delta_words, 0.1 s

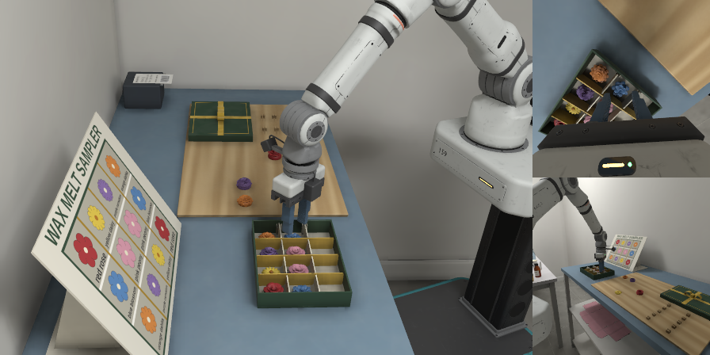R 88 668 940, 0 100 1, 65 -1 76, 38. Base. Camera 721, 2 51 86, 100 -4 0

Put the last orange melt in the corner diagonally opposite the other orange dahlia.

R left 10 up 12 away 13 open 10
